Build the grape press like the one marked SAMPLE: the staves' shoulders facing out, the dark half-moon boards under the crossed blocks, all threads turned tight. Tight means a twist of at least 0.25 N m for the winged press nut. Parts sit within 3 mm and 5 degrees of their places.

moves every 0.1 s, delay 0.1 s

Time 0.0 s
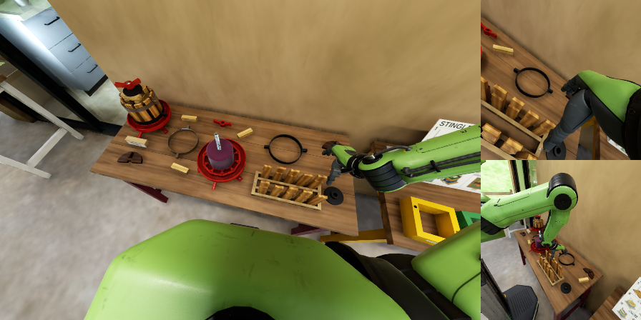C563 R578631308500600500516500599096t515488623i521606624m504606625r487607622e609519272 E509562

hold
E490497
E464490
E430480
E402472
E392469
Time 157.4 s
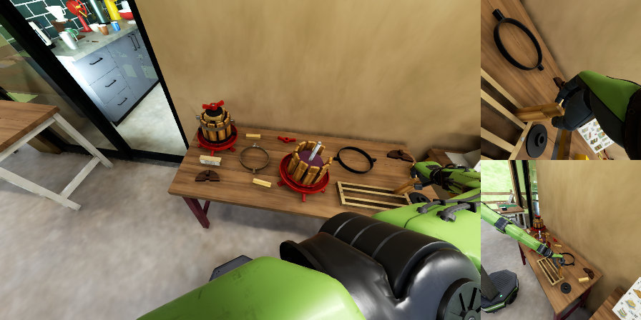C553 R691653333549587499517492598026t515526625i524567626m506567625r490540566e617573272 E477553

R499505500
hold
hold
Rt500505500i500494500m500495500
R500500500t500506500i500493500
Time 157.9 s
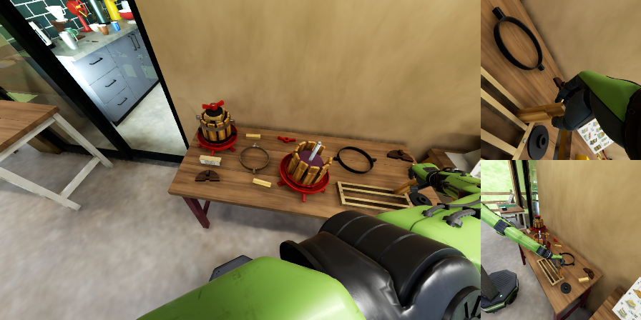C553 R691654333550587500517491598025t515527625i524566626m506567625r490540566e617575271 E477553

Rt500506500i500493500m500495500
Rt500505500i500493500m500494500
Rt500505500i500493500m500495500
Rt500505500i500493500m500494500
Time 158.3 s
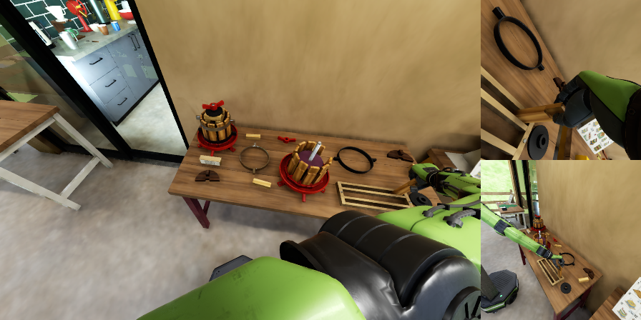C553 R691654333550587500517491598009t515534625i524557626m506559626r490540566e617575271 E477553

Rt500505500i499493499m500494500
Rt500500499i499498499m500494500
Rt501506498i499495498m500499499
Rt501512497i499494498m500498498r500500498
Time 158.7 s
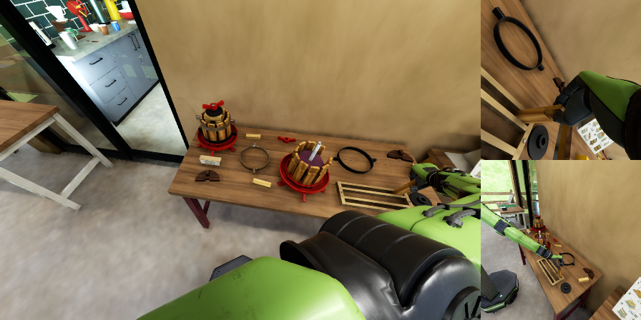C553 R691654333550587500517490598007t515532625i524554626m506555626r490540566e617575271 E477553

Rt502517495i498493498m500497497r500500497
Rt501515495i498492497
Rt501513496m499495497r500500497
Rr500500497
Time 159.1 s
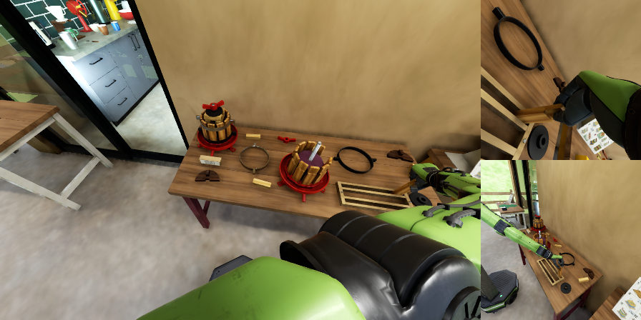C553 R691654333550587500517490598005t515535625i525554626m507556625r490540563e617575271 E477553

hold
Rt502513496r500500497
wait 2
Rr500501498
hold
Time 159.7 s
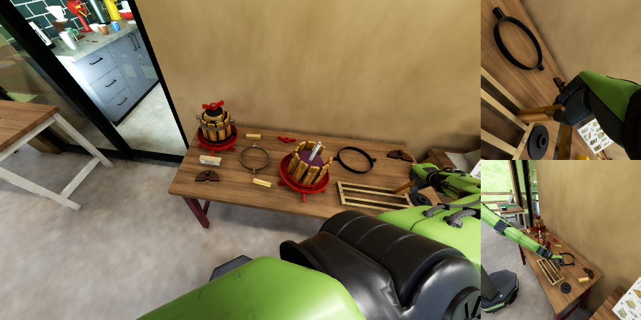C553 R691654333550587500517490598005t514535625i525554626m506556625r490541557e617575271 E477553

R500499500
Rr500501499
hold
hold
R500498500
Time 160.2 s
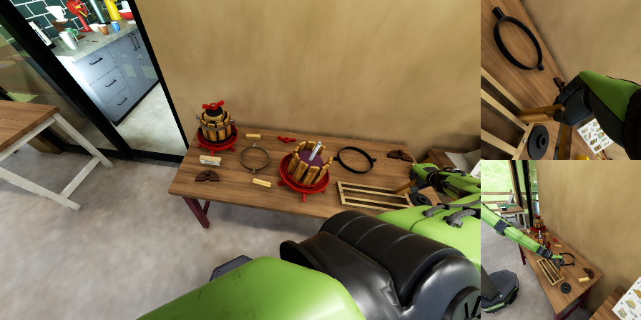C553 R691654333550587500517491598005t515535625i525554626m506556625r490542556e617575271 E477553

R500493500e500494500
R500490500e500491500
R499491500e500492500
hold
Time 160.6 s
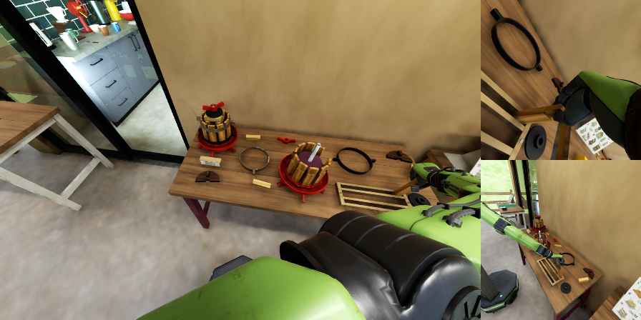C553 R691654333550587500517491598005t514535625i525554626m506556625r490542556e617574271 E477553

hold
hold
hold
hold
R501491501499500501500
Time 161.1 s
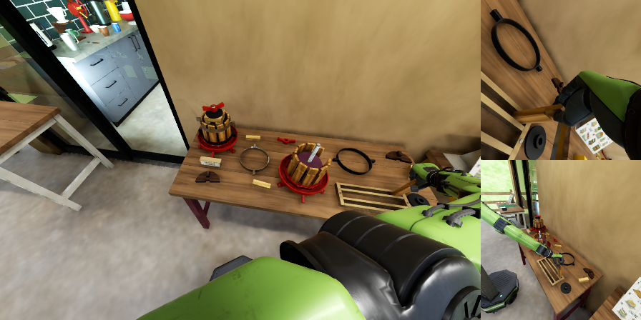C553 R691654333550587500517491598005t514535625i525554626m506556625r490542556e617574271 E477553

R502484503498499502500
R496484510497496502500
R489489515496492501500
R482493520496488501500
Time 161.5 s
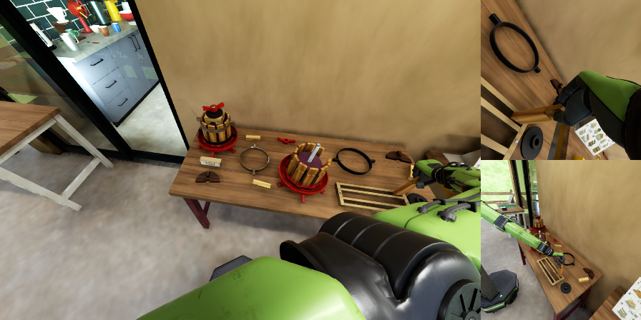C553 R690649336548588499513494599005t514535625i525554626m506556625r490542556e617569275 E477553

R478495521496485501500
R474496522496483501500
R472497521496482501500
R470497521497481502500
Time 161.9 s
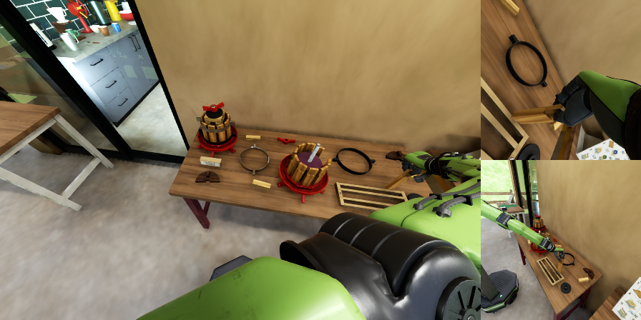C553 R681647345547588504492500600005t514535625i525554626m506556625r490542556e616566278 E477553

R468497519497480502500
R468497518497480501500
R468496517498481501500
R468496516498481501500
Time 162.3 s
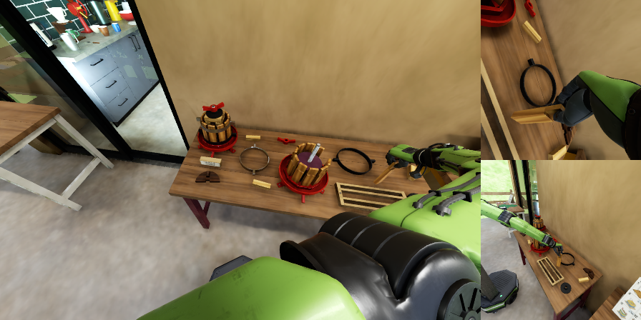C553 R668647353543590512464504593005t514535625i525554626m506556625r490542556e616564281 E477553

R467495514498480501500
R467495513499480501500
R467495511500481501500
R468494510500481501500
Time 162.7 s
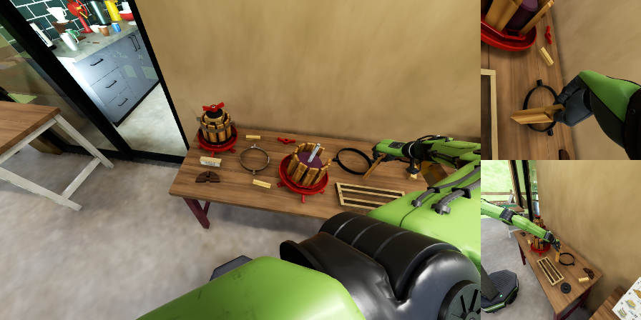C553 R655645359537590522440505580005t514535625i525554626m506556625r490542556e615562284 E477553

R467494509500480501500
R467494508500480502500
R468493508501480502500
R469492507501480501500
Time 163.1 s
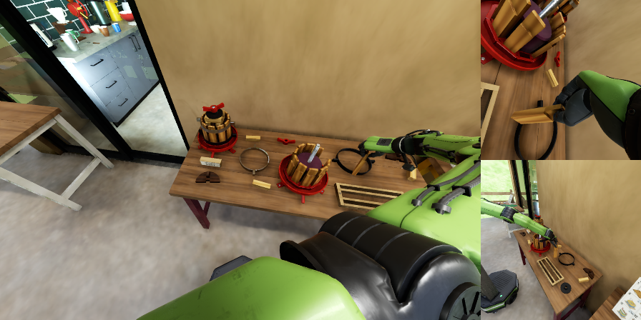C553 R641643364528591531420504560005t514535625i525554626m506556625r490542556e614560286 E477553

R468492504502480501500t503514495m500496498r499501499
R467493502502480502500
R468492501502481502500
R468492501503481502500
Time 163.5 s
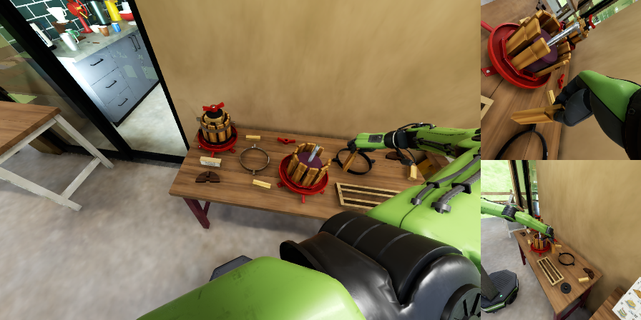C553 R628640366516590540406501535005t515535624i525554626m506557625r489543556e613557289 E477553

R468492499503481503500
R468492497503481504500
R469493494503481504500
R470495492502482504500
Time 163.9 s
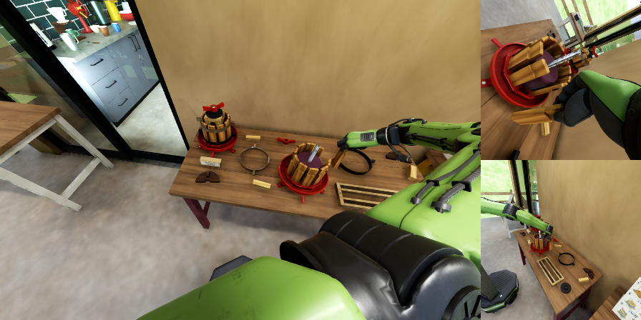C553 R614637366501589546400497509005t515535624i525554626m506557625r489543556e612556290 E477553

R473497490502484504500
R478499490501488504500
R484499492501491503500
R491499495500495502500
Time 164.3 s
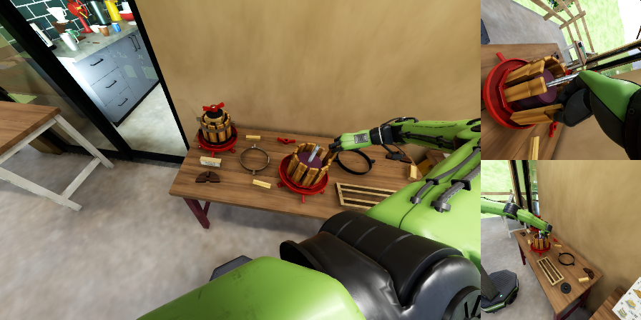C553 R603636362487587547401491488005t515535624i525554626m506557625r489543556e612555291 E477553

hold
hold
hold
R499502499499501500500
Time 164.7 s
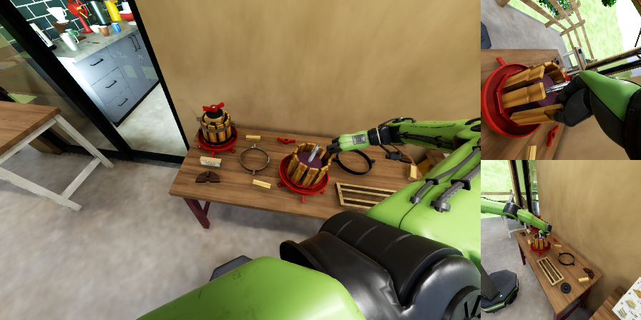C553 R602636361484587547402490485005t515535624i525554626m506557625r489543556e611555291 E477553

R497504499499503501500
R496505500499504501500
R495505500499504501500
R496504500498503501500
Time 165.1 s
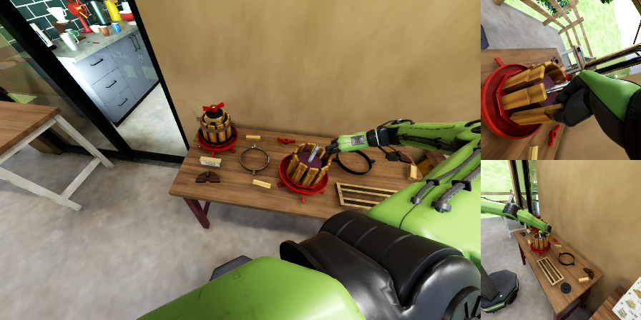C553 R601637361485587546401489489005t515535624i525554626m506557625r489543556e612556290 E477553

R497504500499503500500
R498502500
hold
R499499500500500500500
